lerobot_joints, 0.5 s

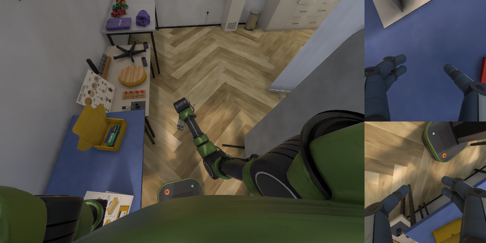R joints -16 10 91 -18 -84 -135, 520 -100 178, -23 13 -97, -84 48 26, 59, tips 0 -39 145, 12 38 147, -12 38 147. L joints 80 13 72 -21 -77 -125, 144 655 89, 14 -30 -94, -67 67 -32, 69, tips 0 44 145, 12 -42 146, -12 -43 146. Torso joints 784. Base. Camera 98 -11 992, 48 -10 -87, -20 -98 0
{"right_j1.pos": -16.1, "right_j2.pos": 10.3, "right_j3.pos": 90.9, "right_j4.pos": -17.7, "right_j5.pos": -83.6, "right_j6.pos": -134.6, "right_grip.pos": 47, "right_thumb_x.pos": 0.0, "right_thumb_y.pos": -38.7, "right_thumb_z.pos": 145.2, "right_index_x.pos": 11.5, "right_index_y.pos": 37.7, "right_index_z.pos": 146.7, "right_middle_x.pos": -11.5, "right_middle_y.pos": 37.9, "right_middle_z.pos": 146.5, "left_j1.pos": 80.3, "left_j2.pos": 13.1, "left_j3.pos": 72.2, "left_j4.pos": -21.0, "left_j5.pos": -77.4, "left_j6.pos": -125.2, "left_grip.pos": 55, "left_thumb_x.pos": 0.0, "left_thumb_y.pos": 43.9, "left_thumb_z.pos": 144.9, "left_index_x.pos": 11.5, "left_index_y.pos": -42.4, "left_index_z.pos": 146.3, "left_middle_x.pos": -11.5, "left_middle_y.pos": -42.6, "left_middle_z.pos": 146.4, "t1.pos": 783.6, "forward.pos": 0.0, "left.pos": 0.0, "turn_left.pos": 0.0}

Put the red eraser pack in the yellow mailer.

{"right_j1.pos": -16.0, "right_j2.pos": 10.3, "right_j3.pos": 90.9, "right_j4.pos": -17.7, "right_j5.pos": -83.6, "right_j6.pos": -134.7, "right_grip.pos": 48, "right_thumb_x.pos": 0.0, "right_thumb_y.pos": -39.0, "right_thumb_z.pos": 145.2, "right_index_x.pos": 11.5, "right_index_y.pos": 38.0, "right_index_z.pos": 146.7, "right_middle_x.pos": -11.5, "right_middle_y.pos": 38.5, "right_middle_z.pos": 146.5, "left_j1.pos": 89.2, "left_j2.pos": 19.8, "left_j3.pos": 54.9, "left_j4.pos": -33.2, "left_j5.pos": -54.3, "left_j6.pos": -106.7, "left_grip.pos": 55, "left_thumb_x.pos": 0.0, "left_thumb_y.pos": 44.1, "left_thumb_z.pos": 144.9, "left_index_x.pos": 11.5, "left_index_y.pos": -42.7, "left_index_z.pos": 146.3, "left_middle_x.pos": -11.5, "left_middle_y.pos": -42.9, "left_middle_z.pos": 146.4, "t1.pos": 783.6, "forward.pos": 0.0, "left.pos": 0.0, "turn_left.pos": 0.0}
